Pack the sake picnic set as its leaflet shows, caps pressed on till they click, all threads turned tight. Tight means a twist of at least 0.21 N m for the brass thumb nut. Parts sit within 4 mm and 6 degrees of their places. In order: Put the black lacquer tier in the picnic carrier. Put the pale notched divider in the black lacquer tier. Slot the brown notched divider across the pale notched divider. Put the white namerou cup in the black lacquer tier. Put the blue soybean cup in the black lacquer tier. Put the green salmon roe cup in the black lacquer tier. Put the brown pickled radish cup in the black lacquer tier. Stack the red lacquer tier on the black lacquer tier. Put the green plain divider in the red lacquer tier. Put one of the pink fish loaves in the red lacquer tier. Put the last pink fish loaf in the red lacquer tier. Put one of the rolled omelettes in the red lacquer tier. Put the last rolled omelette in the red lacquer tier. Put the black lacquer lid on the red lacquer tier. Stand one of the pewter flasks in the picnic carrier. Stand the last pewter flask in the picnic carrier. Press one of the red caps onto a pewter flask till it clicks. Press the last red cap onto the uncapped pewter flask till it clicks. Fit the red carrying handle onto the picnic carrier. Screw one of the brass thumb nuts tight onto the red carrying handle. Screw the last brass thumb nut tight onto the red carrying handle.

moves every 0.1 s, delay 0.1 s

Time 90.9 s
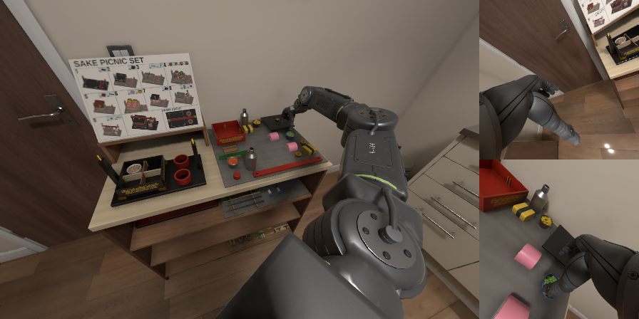C542 R558606430499600499466500594042t512502604i512576605m505537562r492534555l482533550e575555335 L371543243500600500568500426080t513510603i518411604m503410605r489410602l476412586e405519155 E458543

R522521502
R509516500
hold
R500502499
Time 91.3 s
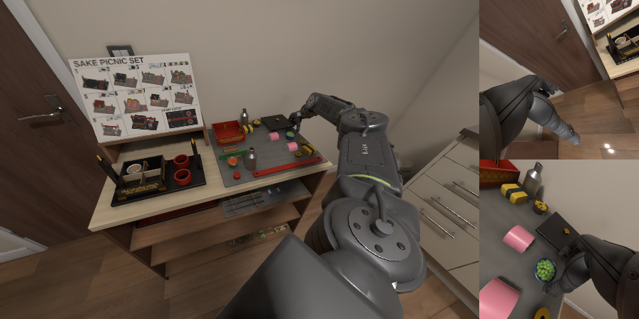C542 R565612431500600500469500595042t512502604i512576605m505537562r492534555l482533550e573557336 L371543243500600500568500426080t513510603i518411604m503410605r489410602l476412586e405519154 E458543

hold
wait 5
R498498498
hold
R498499498
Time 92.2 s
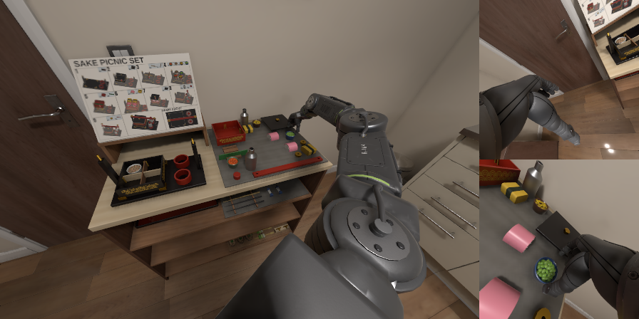C542 R565613431500600500469500595042t512502604i512576605m505537562r492534555l482533550e573557336 L371543243500600500568500426080t513510603i518411604m503410605r489410602l476412586e405519154 E458543

hold
hold
hold
R500506498
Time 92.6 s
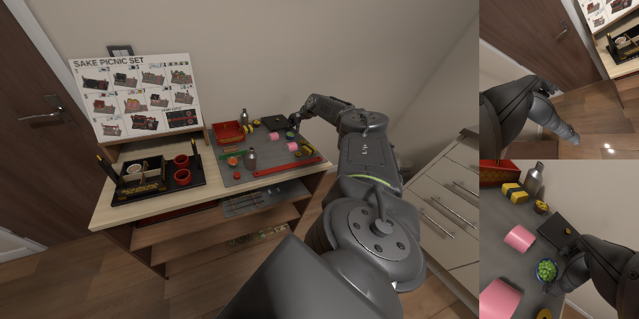C542 R565613431500600500469500595042t512502604i512576605m505537562r492534555l482533550e573557336 L371543243500600500568500426080t513510603i518411604m503410605r489410602l476412586e405519154 E458543

R500514498
R500518498
R500517498
R501511498
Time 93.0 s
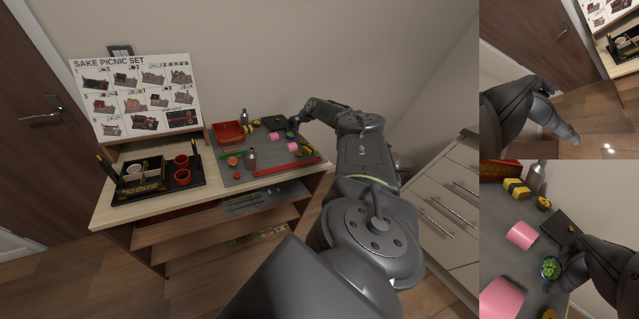C542 R565618430500600500469500595042t512502604i512576605m505537562r492534555l482533550e572559336 L371543243500600500568500426080t513510603i518411604m503410605r489410602l476412586e405519155 E458543

Re497499503
hold
Rt500503500i500498500
Rt500505500i500496500
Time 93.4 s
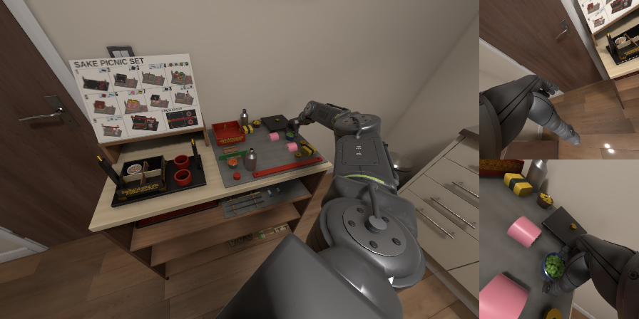C542 R565620430500600500469500595042t512502604i512576605m505537562r492534555l482533550e572560337 L371544243500600500568500426080t513510603i518411604m503410605r489410602l476412586e405519154 E458543

Ri500496500
Rt500504500i500496500
Rt500504500i500496500
Ri500495500
Rt500504500i500495500
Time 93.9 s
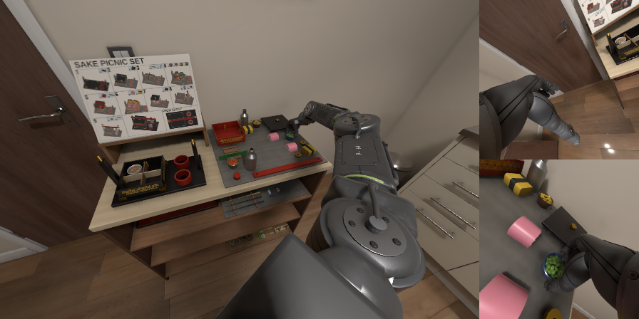C542 R565621430500600500469500595033t512508604i512571605m505537562r492534555l482533550e572559337 L371544243500600500568500426080t513510603i518411604m503410605r489410602l476412586e405519154 E458543

Rt500502500i500497500
Rt501508500i501492500m500500498r500500499l500500499
Rt501514499i501486499m500500497r500500497l500500498
R499496499t501515498i501485498
R495484497t501516498i501484498m500500497l501500498
R489470494500499500500t501516498r500500498l501500498
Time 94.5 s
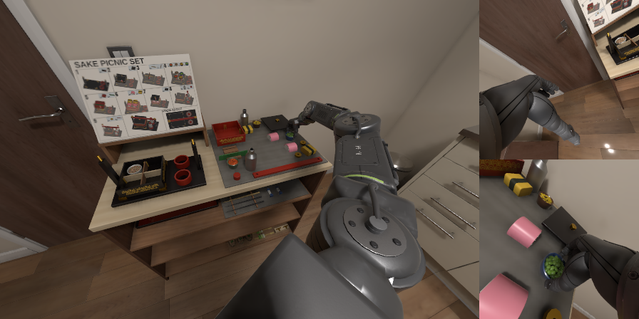C542 R565620430500600500469500595030t513510605i512569605m505537560r492534553l482533548e572559337 L371544243500600500568500426080t513510603i518411604m503410605r489410602l476412586e405519154 E458543

R474461488500496500500m500500497r500500498
R461460482500492500500r500500498l500500498
R448465478500490500500
R442472477500490501500m500500498r500500498l500500498
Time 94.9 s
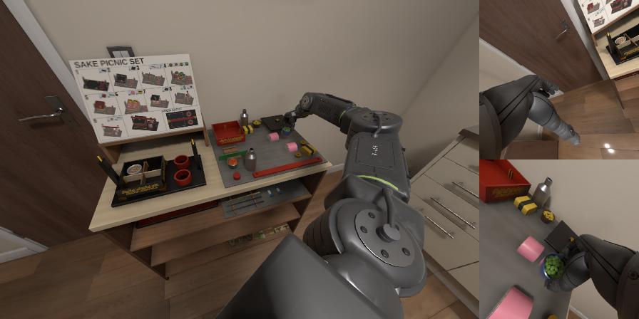C542 R553607426500600500462500593030t513510605i512569605m505537556r492534550l482533546e578555333 L371544243500600500568500426080t513510603i518411604m503410605r489410602l476412586e405519154 E458543

R438478477500490501500
R437482477499491501500
R436485477499491500500m500501498r500501498l500501499
R435487477499492500500
